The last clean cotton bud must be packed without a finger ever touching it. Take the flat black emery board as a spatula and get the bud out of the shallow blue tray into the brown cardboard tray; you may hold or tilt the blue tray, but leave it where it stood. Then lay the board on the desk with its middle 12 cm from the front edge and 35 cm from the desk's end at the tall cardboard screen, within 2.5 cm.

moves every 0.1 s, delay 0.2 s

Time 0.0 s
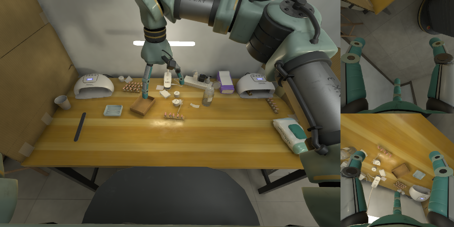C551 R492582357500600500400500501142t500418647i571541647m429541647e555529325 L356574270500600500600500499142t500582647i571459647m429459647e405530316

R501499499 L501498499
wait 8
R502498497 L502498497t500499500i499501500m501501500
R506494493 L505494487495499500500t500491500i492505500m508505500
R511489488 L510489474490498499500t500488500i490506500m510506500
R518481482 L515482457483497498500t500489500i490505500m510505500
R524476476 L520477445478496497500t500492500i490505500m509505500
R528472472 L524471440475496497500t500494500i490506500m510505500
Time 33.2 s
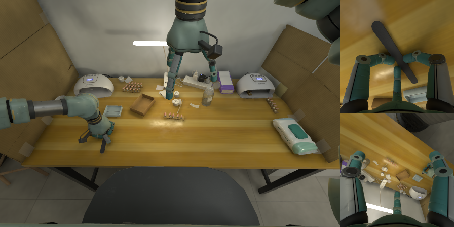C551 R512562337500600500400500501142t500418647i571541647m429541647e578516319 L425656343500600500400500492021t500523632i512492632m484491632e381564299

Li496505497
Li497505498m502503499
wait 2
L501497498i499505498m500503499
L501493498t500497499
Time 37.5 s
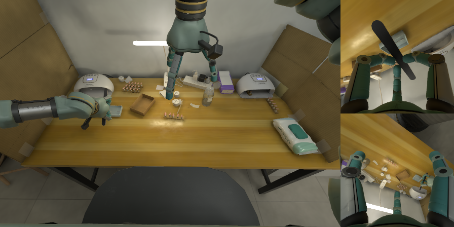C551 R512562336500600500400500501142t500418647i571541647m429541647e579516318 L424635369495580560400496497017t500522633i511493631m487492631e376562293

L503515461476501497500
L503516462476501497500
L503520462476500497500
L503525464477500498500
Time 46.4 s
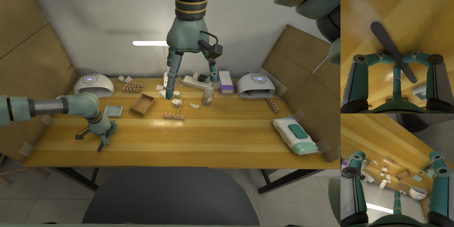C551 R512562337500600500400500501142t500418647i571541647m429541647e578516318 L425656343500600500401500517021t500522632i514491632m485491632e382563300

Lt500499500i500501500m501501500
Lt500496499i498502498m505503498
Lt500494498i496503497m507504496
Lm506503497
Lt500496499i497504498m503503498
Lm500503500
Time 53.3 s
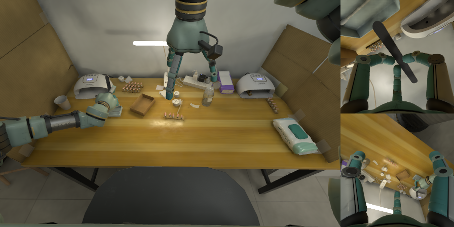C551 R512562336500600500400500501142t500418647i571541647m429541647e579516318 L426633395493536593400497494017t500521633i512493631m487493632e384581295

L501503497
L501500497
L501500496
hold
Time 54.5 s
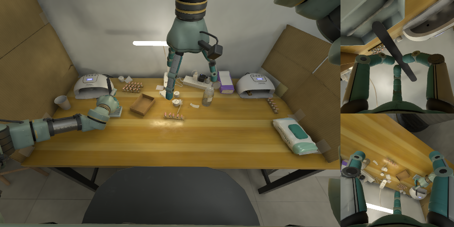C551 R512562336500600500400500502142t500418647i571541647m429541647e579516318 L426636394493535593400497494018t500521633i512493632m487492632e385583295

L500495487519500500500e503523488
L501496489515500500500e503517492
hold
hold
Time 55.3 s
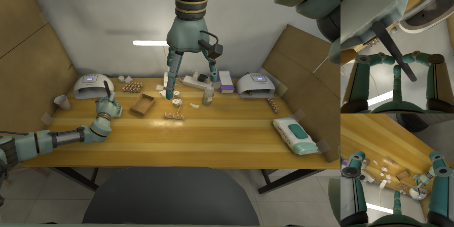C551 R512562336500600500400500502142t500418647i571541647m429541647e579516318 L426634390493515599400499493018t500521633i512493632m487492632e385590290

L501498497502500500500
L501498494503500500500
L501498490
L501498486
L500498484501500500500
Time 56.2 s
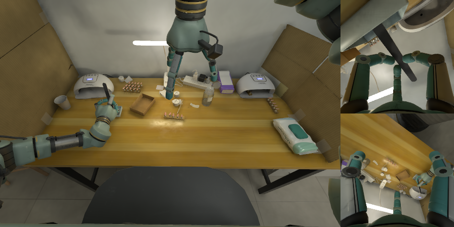C551 R512562336500600500400500501142t500418647i571541647m429541647e579516318 L426634385493513599400499493018t500521633i512493632m487492632e383591287

L501498487
L501498489
L501499491
L501499492
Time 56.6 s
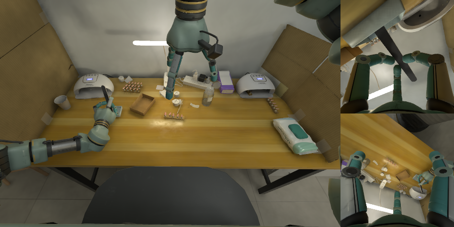C551 R512562336500600500400500501142t500418647i571541647m429541647e579516318 L425634381493512599400499493018t500521633i512493632m487492632e382592285

L501499493
L500498496497500500500
L500498499494500500500
L501498501491500500500
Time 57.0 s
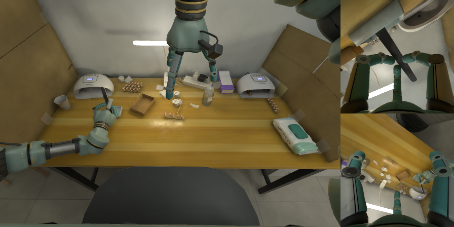C551 R512562336500600500400500501142t500418647i571541647m429541647e579516318 L425635379493512599400499493018t500521633i512493632m487492632e381592283

L502499503488500500500
L502500504486500500500e498483511
L501499505486500500500e498481512
L501500505485500500500
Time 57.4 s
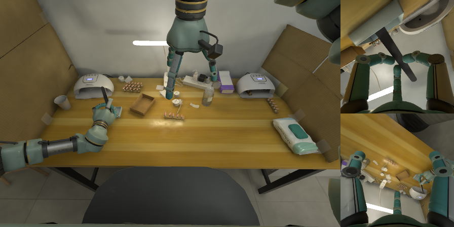C551 R512562336500600500400500501142t500418647i571541647m429541647e579516318 L425635379493520598400499493018t500521633i512493632m487492632e380590284

L501500505485500500500
L501501505484500500500
L501501506483500500500
L501502507482500501500
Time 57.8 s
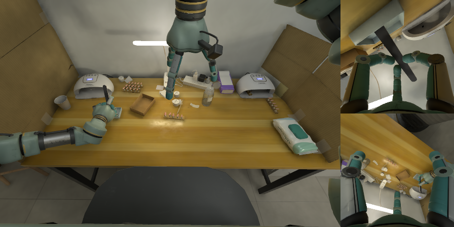C551 R512562336500600500400500501142t500418647i571541647m429541647e579516318 L425636381493534594400497493018t500521633i512493632m487492632e379584287

L501503508480500501500
L501504509479500501500
L501505509478500500500
L501506508477500500500e513474526
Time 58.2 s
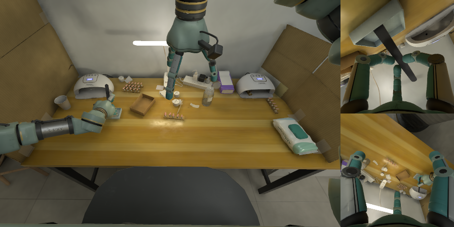C551 R512562336500600500400500501142t500418647i571541647m429541647e579516318 L425638383492551586400496494018t500521633i512493632m487492632e380579291

L502507508477500500500
L501507507477500500500
L501508506477500500500
L501509505477500500500
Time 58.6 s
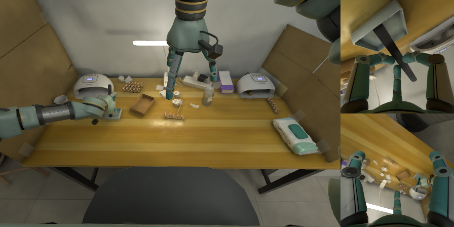C551 R512562336500600500400500502142t500418647i571541647m429541647e579516318 L425640385492569572400494495018t500521633i512493632m487492632e383571298

L501510505477500500500
L502510504477500500500
L502510504477500500500
L502509502480500500500
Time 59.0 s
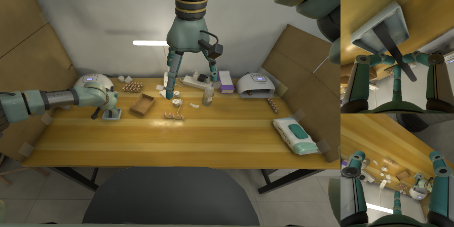C551 R512562336500600500400500502142t500418647i571541647m429541647e579515318 L425644387492584554400493497018t500521633i512493632m487492632e389566305

L502506501484500500500
hold
hold
L501499499
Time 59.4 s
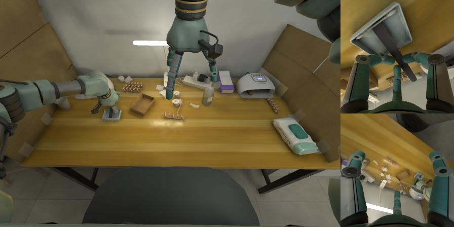C551 R512562336500600500400500502142t500418647i571541647m429541647e578515318 L425648387492594534400492498018t500521633i512493632m487492632e396564311

hold
hold
hold
L501500498497499500500
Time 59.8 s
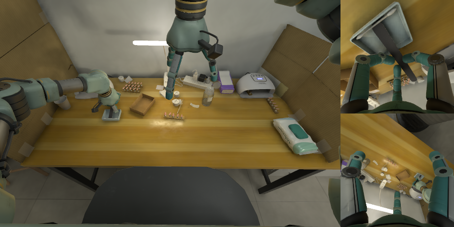C551 R512562336500600500400500501142t500418647i571541647m429541647e579515318 L425648387492595530400492499018t500521633i512493632m487492632e398564313

L500501498495499500500
L499501497492498500500
L499501497490497500500
L499501497486497500500
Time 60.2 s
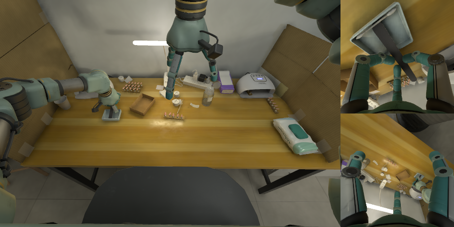C551 R512562336500600500400500501142t500418647i571541647m429541647e579515318 L425649387492596528400492498018t500521633i512493632m487492632e399564313

L499501498483498500500
L500500497480498500500
L502498497480500500500
L508493499484502500500
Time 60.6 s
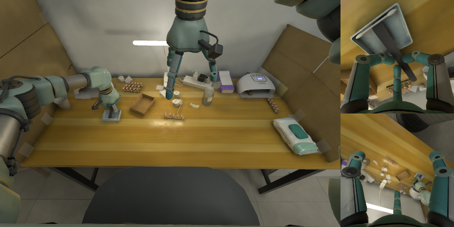C551 R512562336500600500400500502142t500418647i571541647m429541647e579515318 L425650387491598516400491497018t500521633i512493632m487492632e405565316

L514488501490505500500
L521485503496509500500
L527484504499514501500
L534487504501519501500e520493507
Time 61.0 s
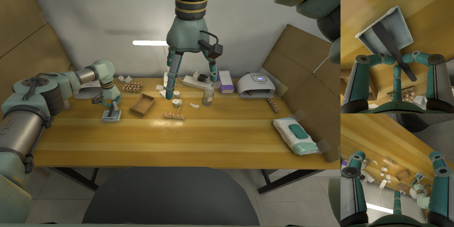C551 R512562336500600500400500501142t500418647i571541647m429541647e578515318 L426649386491600497400491500018t500521633i512493632m487492632e418567322

L539490503501523502500
L541493501502525502500
L542494499502526502500
R501499499 L542495498502526501500
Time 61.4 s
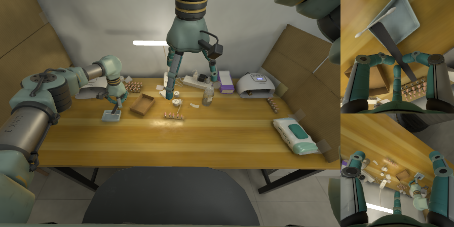C551 R512562336500600500400500501142t500418647i571541647m429541647e579515318 L435646388490600499402490516018t500521633i512493632m487492632e422565323

L541496498502527501500
L541497498502527501500
L540498499502527501500
L539498499502527501500
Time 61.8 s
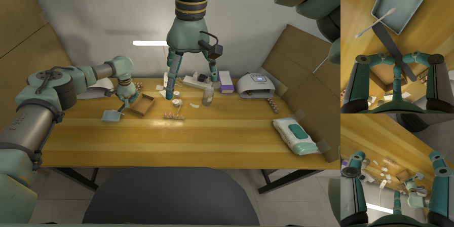C551 R512562336500600500400500501142t500418647i571541647m429541647e578516318 L447645388489599503410488542018t500521633i512493632m487492632e425565325

L539498501503527501500
L538498502503526501500
L537499503503526500500
L536499504503526500500e524504503
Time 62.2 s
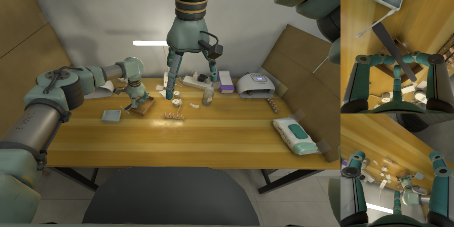C551 R512562336500600500400500502142t500418647i571541647m429541647e578516318 L459645389489599509425486565018t500521633i512493632m487492632e430565325

L535500504503527500500
L534499505504527501500
L532499505504526501500
L529500504504524500500
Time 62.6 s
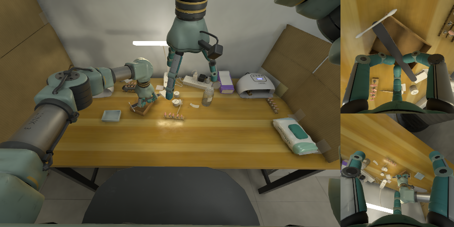C551 R512562336500600500400500501142t500418647i571541647m429541647e578516318 L470645390492599514446484583018t500521633i512493632m487492632e435566326

L525500503503521500500
L520499502502517500500
L514498501502513500500
L509498500501509500500
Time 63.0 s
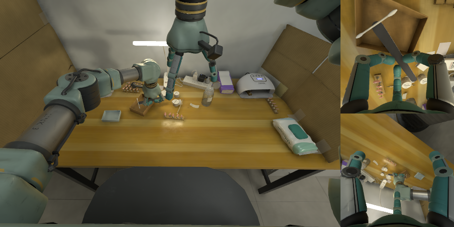C551 R512562336500600500400500501142t500418647i571541647m429541647e578516318 L479645392496598519469480593018t500521633i512493632m487492632e440568326

hold
hold
hold
hold
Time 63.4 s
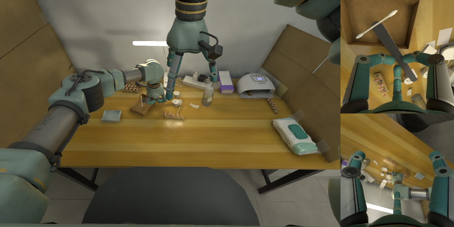C551 R512562336500600500400500501142t500418647i571541647m429541647e578516318 L483645393498598521480479596018t500521633i512493632m487492632e442569326

hold
hold
L499498498
L498498498
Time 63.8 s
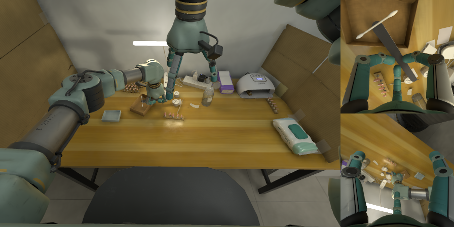C551 R512562336500600500400500501142t500418647i571541647m429541647e578516318 L483645393498598521481479596018t500521633i512493632m487492632e442569326

hold
hold
hold
hold
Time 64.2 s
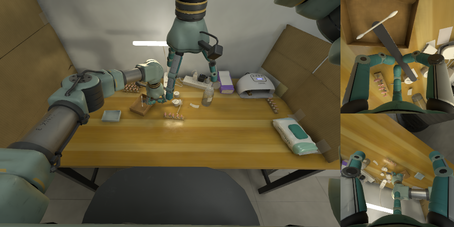C551 R512562336500600500400500501142t500418647i571541647m429541647e578516318 L483645393498598521481479596018t500521633i512493632m487492632e442569326

L499497498501500495500
L499496497502500490500
L498496497504500483500
L496495496505500478500
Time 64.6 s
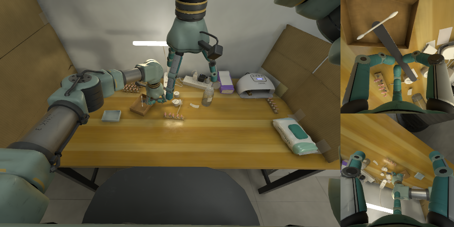C551 R512562336500600500400500501142t500418647i571541647m429541647e578516318 L483645393499598521481479596018t500521633i512493632m487492632e441569326

L495495497505500475500
L494494497505500473500e453516484
L493494497505500473500
L492494497505500474500
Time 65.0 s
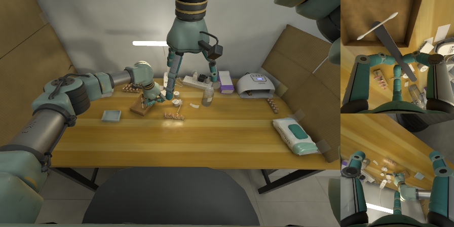C551 R512562336500600500400500501142t500418647i571541647m429541647e578516318 L483645392518595525477480595018t500521633i512493632m487492632e429571324

L492493497505500477500
L493492497505500480500
L495493498
L497495498502500492500
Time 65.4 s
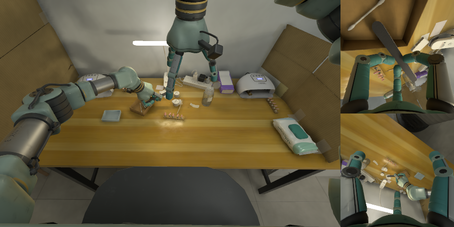C551 R512562336500600500400500502142t500418647i571541647m429541647e578516318 L481643392542586529472482594018t500521633i512493632m487492632e416576319

hold
hold
hold
hold
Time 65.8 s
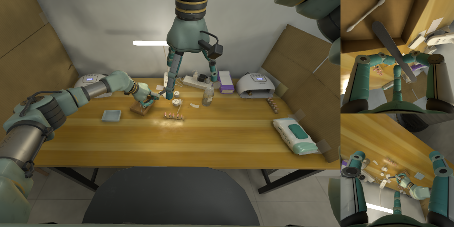C551 R512562336500600500400500502142t500418647i571541647m429541647e578516318 L480641392552579531470483594018t500521633i512493632m487492632e411579316

hold
hold
hold
L501498499
